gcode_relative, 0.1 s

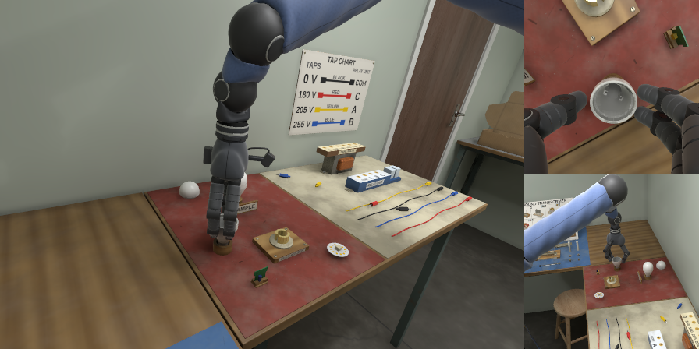R 762 110 78, 0 0 -100, -57 82 0, 60, tips 0 -42 176, 15 40 178, -15 41 178. Base. Camera 432 504 405, 50 -78 -39, -81 -58 12

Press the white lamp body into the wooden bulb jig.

G91 G1 X0.0 Y0.0 Z0.0 A0.0 B0.0 C0.0 S52.0
M100 (thumb) 0.0 2.0 0.0
M100 (index) 0.0 -1.0 0.0
M100 (middle) 0.0 -1.0 0.0
